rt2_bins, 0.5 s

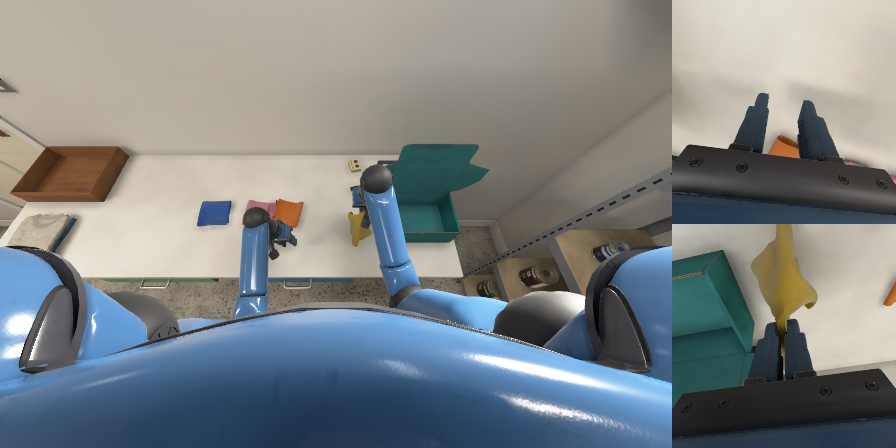R 492 -97 216, 24 1 -97, 0 100 1, 10. L 423 180 72, 7 -25 -97, 0 97 -25, 34. Base. Head 0 63. Camera 94 0 872, 46 0 -89, 0 -100 0

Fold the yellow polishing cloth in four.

0 128 128 128 128 128 128 241 128 128 128 128 128 128 163 128 128 128 128 128
